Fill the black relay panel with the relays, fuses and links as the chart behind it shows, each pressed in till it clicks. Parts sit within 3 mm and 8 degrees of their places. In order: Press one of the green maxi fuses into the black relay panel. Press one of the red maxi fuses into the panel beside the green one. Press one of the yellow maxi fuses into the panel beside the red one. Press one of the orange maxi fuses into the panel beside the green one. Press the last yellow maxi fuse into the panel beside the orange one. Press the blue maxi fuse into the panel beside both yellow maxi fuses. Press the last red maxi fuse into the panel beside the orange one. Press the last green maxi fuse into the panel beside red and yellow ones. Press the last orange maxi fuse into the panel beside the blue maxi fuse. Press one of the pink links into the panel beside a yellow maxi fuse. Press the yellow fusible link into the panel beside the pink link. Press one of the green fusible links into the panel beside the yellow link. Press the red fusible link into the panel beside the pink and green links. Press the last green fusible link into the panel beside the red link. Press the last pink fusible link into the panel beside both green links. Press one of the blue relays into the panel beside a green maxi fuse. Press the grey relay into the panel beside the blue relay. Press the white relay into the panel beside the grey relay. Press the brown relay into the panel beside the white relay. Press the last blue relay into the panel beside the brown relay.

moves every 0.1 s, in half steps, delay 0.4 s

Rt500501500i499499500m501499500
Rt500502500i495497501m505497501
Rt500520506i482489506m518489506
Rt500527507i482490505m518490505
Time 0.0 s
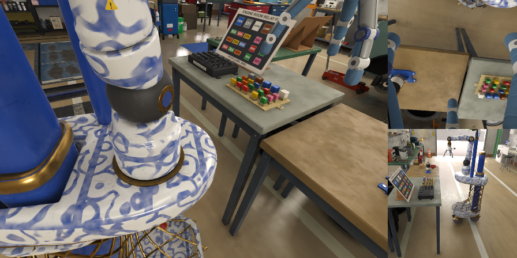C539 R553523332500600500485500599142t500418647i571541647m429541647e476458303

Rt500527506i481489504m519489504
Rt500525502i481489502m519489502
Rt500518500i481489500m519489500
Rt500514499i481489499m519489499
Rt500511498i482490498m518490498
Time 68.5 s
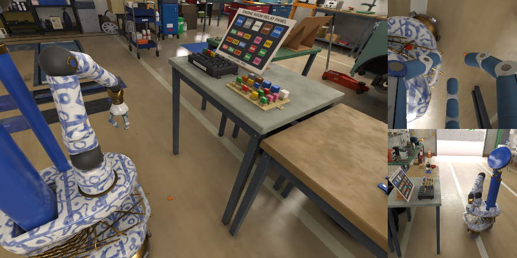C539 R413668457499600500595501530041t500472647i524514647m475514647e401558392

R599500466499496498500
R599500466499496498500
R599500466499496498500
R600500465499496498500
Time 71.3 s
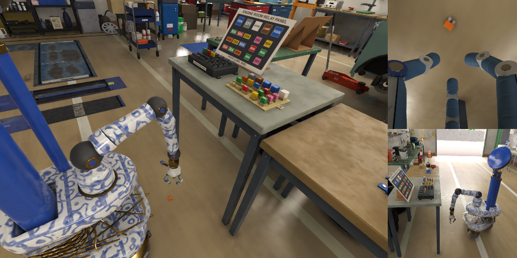C539 R485762431500600499586501551041t500472647i524514647m475514647e466617428

R499534503
R498518501
hold
R500500500
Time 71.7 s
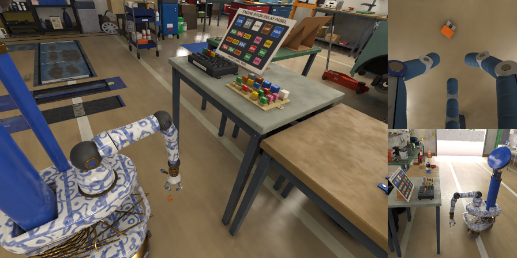C539 R485780432499600499585501553041t500472647i524514647m475514647e471636427

hold
Rt500487500i491495500m508495500
Rt500483500i493496502m507496502
Ri493496502m507496502
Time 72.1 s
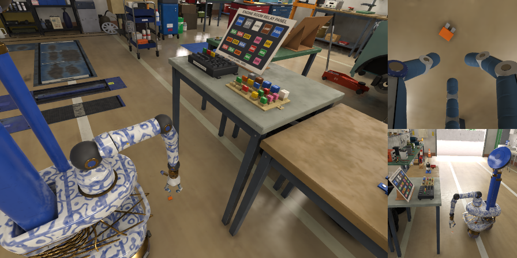C539 R485783432500600500585500553041t500472647i524514647m475514647e472640426

Ri491495499m509495500
Rm509495499
Rm507496498
hold
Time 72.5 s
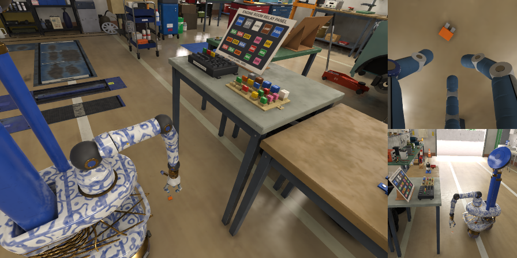C539 R485783432500600500585500553041t500459647i519511648m480511648e472640426

Ri499499500
hold
hold
R496506505
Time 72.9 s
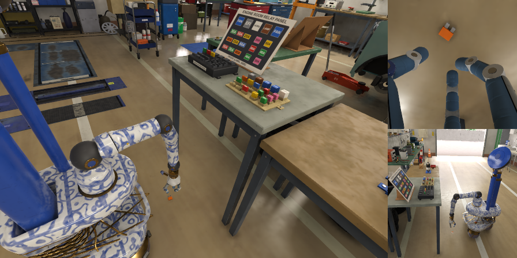C539 R485783432500600500585500553032t500455647i511507647m488507647e472640426

R492516507500502500500
R494526506500506500500
R496536505500506500500
R497554502500508500500
R500564500500510500500
R500558500502508499500
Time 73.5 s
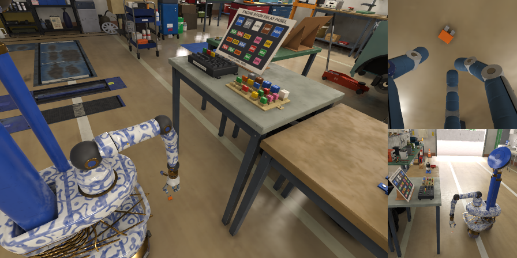C539 R484786433500600500586500552030t500455647i510506647m490506647e471642427

R500546500502506499500
R500538500
R501532502
R501518502
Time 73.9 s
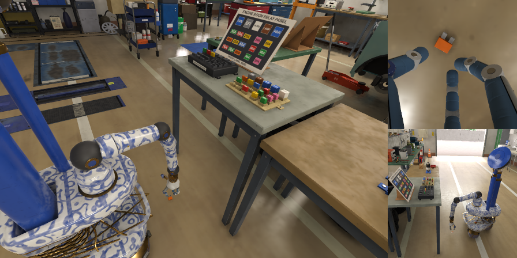C539 R483796433499600499588501547030t500455647i510506647m490506647e469653428

hold
hold
R499512498500502500500
R499524498500504500500
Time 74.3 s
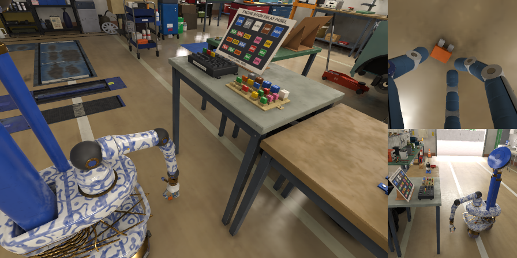C539 R483805433499600500590501545030t500455647i510506647m490506647e467663427

R499522498
R498514501
R500510500
R500506500
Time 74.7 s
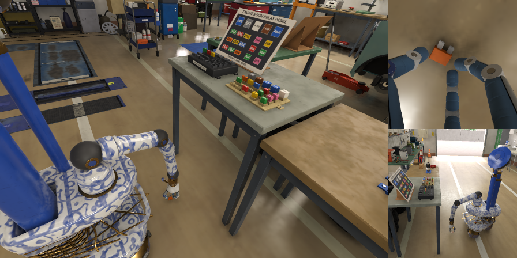C539 R483808433499600500590501544030t500455647i510506647m490506647e466664427

hold
Rm500501501
Ri499502501
Rm500502501
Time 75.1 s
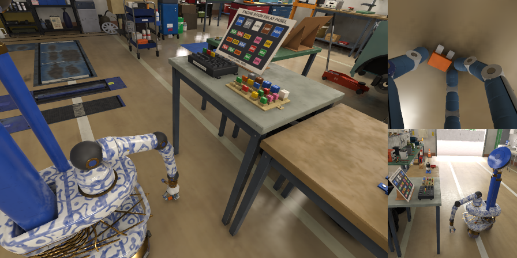C539 R483810433499600500590500543030t500455647i511505646m490506646e465669427

Rt500503500i498499500m502499500
Rt500505500i495498500m505498500
hold
Rt500505500i494498500m505498500
Rt500505500i494498499m504498499
Rt500505500
Rt500510497i486493491m513492491
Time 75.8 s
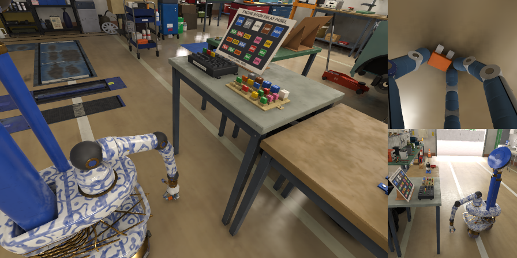C539 R483810433500600500590500543026t500458647i510504647m491504647e465668427

Rt500521493i474486479m525485480
Rt500530488i465481467m533481468
Ri467482469
Ri467482469
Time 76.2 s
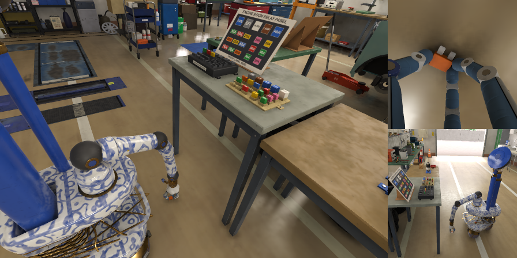C539 R483810434500600501590500543020t500461647i508504648m494504647e465668427

hold
hold
hold
hold
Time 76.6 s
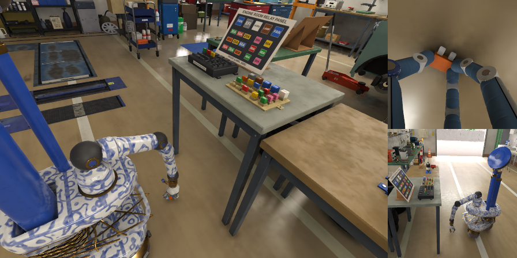C539 R483810433500600500590500543016t500464646i506503646m496503646e465669427

R499498498
R499492498
R500484500
R500478500
R500474500
R500472500
R500464500
R500454500
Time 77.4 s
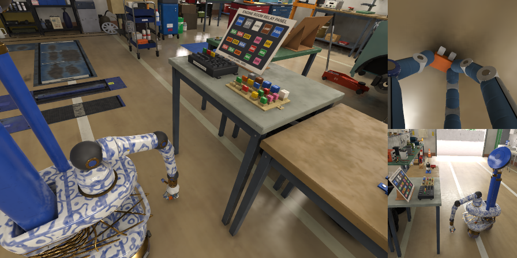C539 R483809433500600500590500543016t500464646i506503646m496503646e466667427

R498450501
R497454499
R497480499
R499508498
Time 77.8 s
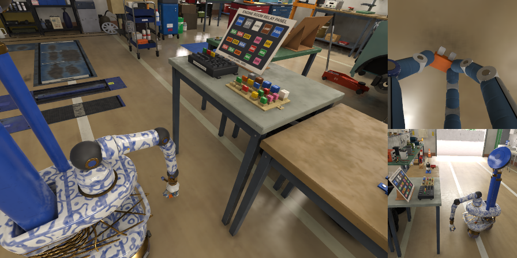C539 R483804433500600500590500543016t500464646i506503646m496503646e468660427

R499514498
hold
hold
hold
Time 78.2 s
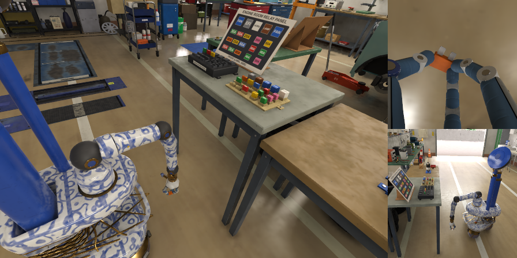C539 R483794433500600500590500543016t500464646i506503646m496503646e471651427

R498480501
R498458501
R500436500
R502420499
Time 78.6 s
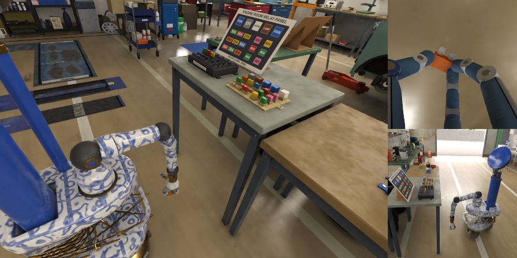C539 R482796433500600500590500543016t500464646i506503646m496503646e470653427

R502408499
R500402500
R499398498e469402514
R499396498e458404516
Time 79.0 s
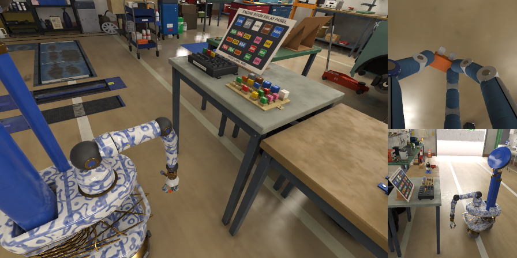C539 R482785433500600500590500543015t500464646i506503646m496503646e472644426

R500396500
R502396499
R502396499
R502398499
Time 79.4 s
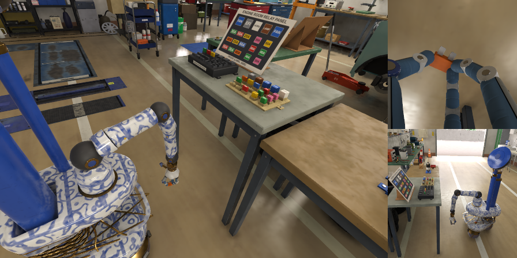C539 R482766433500600501590500543015t500464646i506503646m496503646e469623427

R502398496
R504396495
R505398497
R505398497
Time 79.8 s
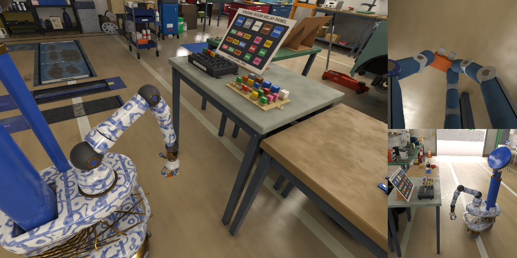C539 R483744433500600501590500543015t500464646i506503646m496503646e459603427

R507396496e436444483
R509398492
R511398491
R514398489
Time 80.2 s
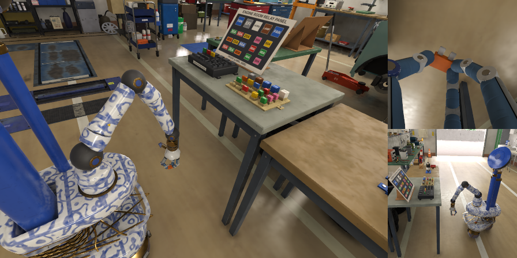C539 R483718432500600501590500543015t500464646i506503646m496503646e445587425

R518398487
R520400483
R524402478
R532408471
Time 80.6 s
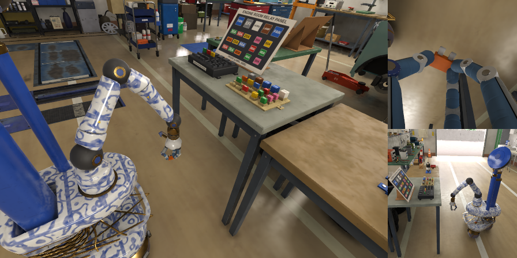C539 R485696430500600501590500543015t500464646i506503646m496503646e433574418

R545420459e497488472
R555438448e512498486
R561464442e527506495
R561488442e539512502
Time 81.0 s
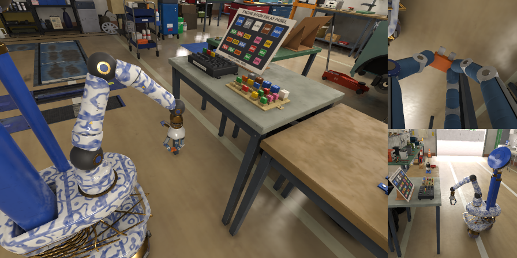C539 R490674426500600501590500543015t500464646i506503646m496503646e426566408

R551498450e535514504
R538498463e526510505
R519500481
R506500494
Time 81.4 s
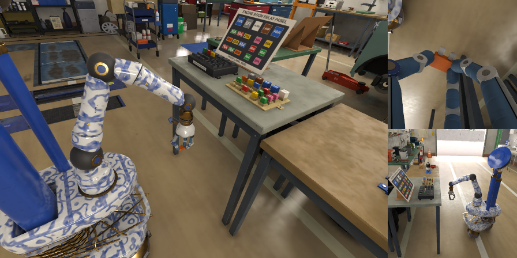C539 R500664416500600501590500543015t500464646i506503646m496503646e428565403

hold
hold
hold
R500496500
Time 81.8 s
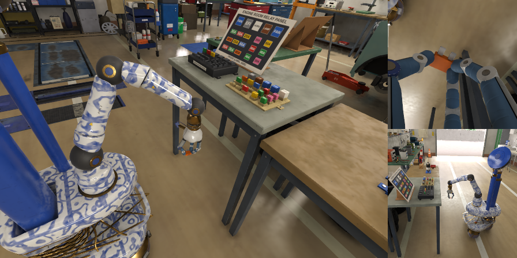C539 R508663408499600500590501543015t500464646i506503646m496503646e435567404

R500490500e499492498
R500484500e500482500
R500478500e501476502
R500472500e500470500
R500464500e500464500
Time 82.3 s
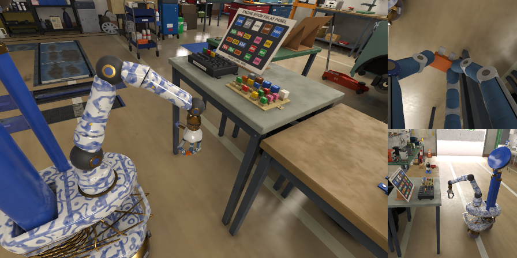C539 R508663408500600500590500543015t500464646i506503646m496503646e434567404

R500458500e500460500
R500454500e499458498
R500448500e498456497
R500450500e496456498
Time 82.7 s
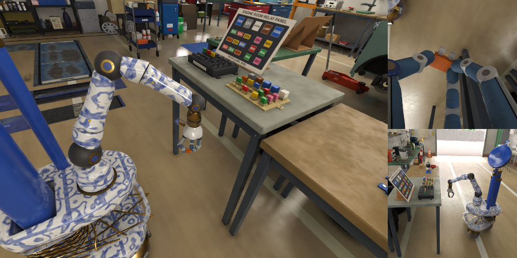C539 R508658408500600500590500543015t500464646i506503646m496503646e434562404

R500458500e500458500
R500458500e500458500
R500458500e500458500
R500458500e500458500
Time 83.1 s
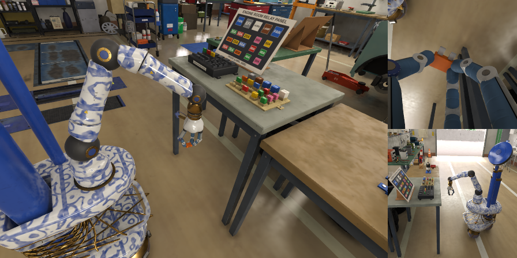C539 R508649408500600500590500543015t500464646i506503646m496503646e434553403

R500458500e500458500
R500458500e498458501
R500460500e500458500
R499460498e500458500
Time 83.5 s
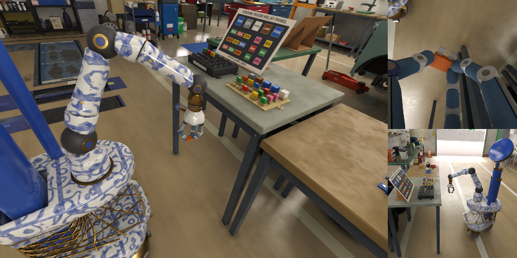C539 R508638408500600500590500543015t500464646i506503646m496503646e434543403

R499458498e500458500
R500456500e498458501
R500458500e500460500
R500460500e500460500
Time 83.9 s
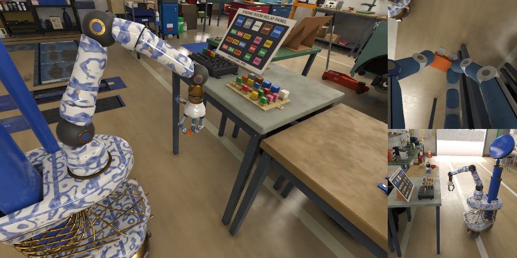C539 R508629408500600500590500543015t500464646i506503646m496503646e434534403

R500462500e500460500
R500460500e500460500
R500460500e500460500
R500460500e500460500
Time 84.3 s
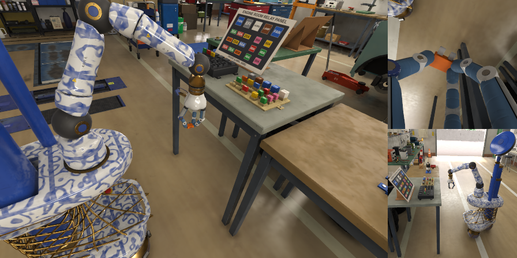C539 R508620408500600500590500543015t500464646i506503646m496503646e434525403

R500460500e500460500
R500460500e500460500
R500458500e500460500
R500458500e500460500
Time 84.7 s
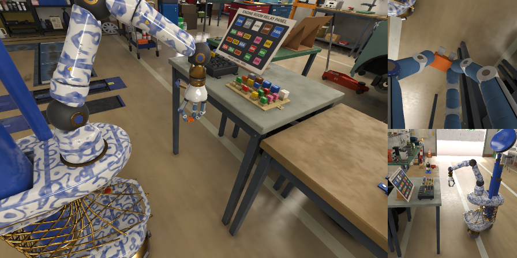C539 R508611408500600500590500543015t500464646i506503646m496503646e434516403

R500460500e500460500
R500464500e501460502
R500460500e501458502
R500456500e500458500
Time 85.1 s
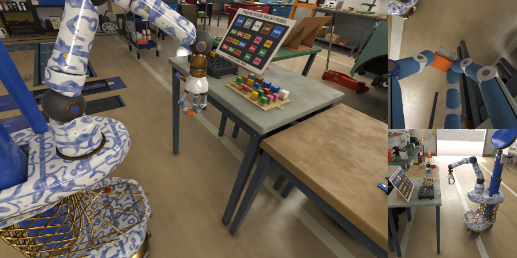C539 R508603408500600500590500543015t500464646i506503646m496503646e434508403

R500456500e499458498
R500460500e500460500
R500460500e500460500
R500458500e500460500
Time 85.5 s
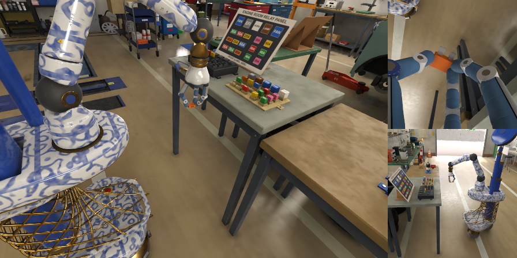C539 R508595408500600500590500543015t500464646i506503646m496503646e434499403

R500456500e500458500
R500458500e500458500
R499460498e500460500
R499460498e500460500
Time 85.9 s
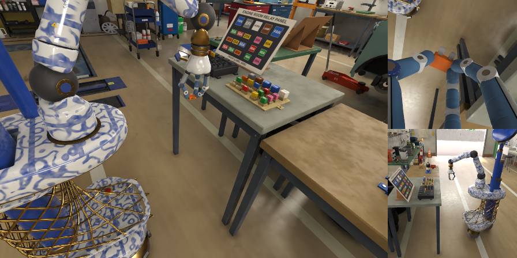C539 R508585408500600500590500543015t500464646i506503646m496503646e434490403

R500460500e500458500
R500462500e501460502
R500464500e501460502
R500470500e505462504
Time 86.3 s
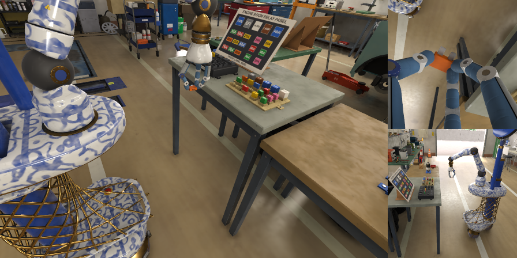C539 R508576408500600500590500543015t500464646i506503646m496503646e434481403

R502476499e502472503
R500482500e500482500
R500488500e499490498
hold
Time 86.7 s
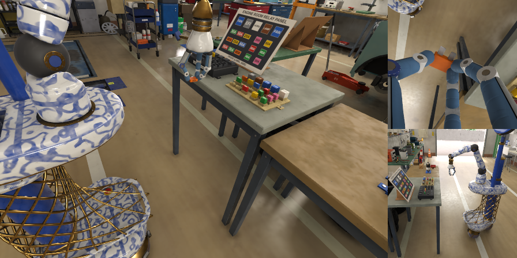C539 R508567408500600500590500543015t500464646i506503646m496503646e434472403

hold
hold
hold
B502500500
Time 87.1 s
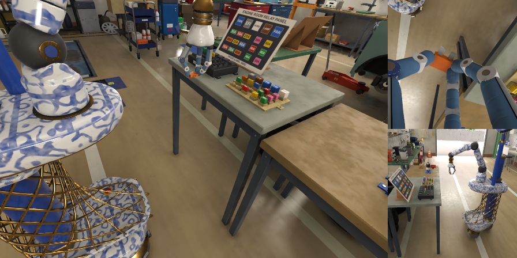C539 R508564408500600500590500543015t500464646i506503646m496503646e434467404

B507501500
R501500502 B514503500
B520504499
B526504499
B531505499
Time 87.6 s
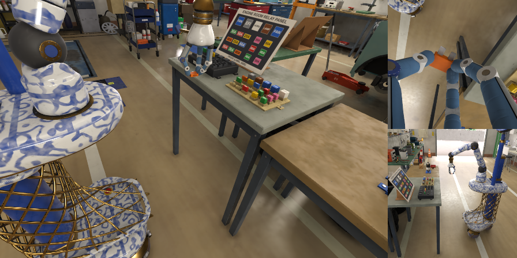C539 R508563408500600500590500543015t500464646i506503646m496503646e435467404

B535506499
B539506499
B542507499
B544507499
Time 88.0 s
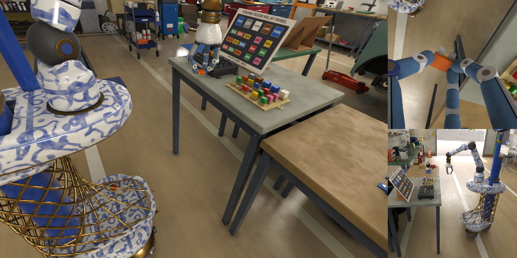C539 R516564415500600500591500543015t500464646i506503646m496503646e441467410

B545507498
B544507498
B543507499
B541507499
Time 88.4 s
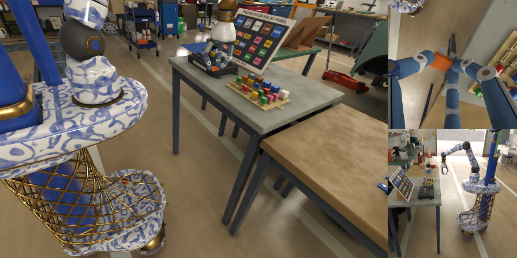C539 R529564426500600500591500542015t500464646i506503646m496503646e454467420

B538507499
B534506499
B529504499
B523503499
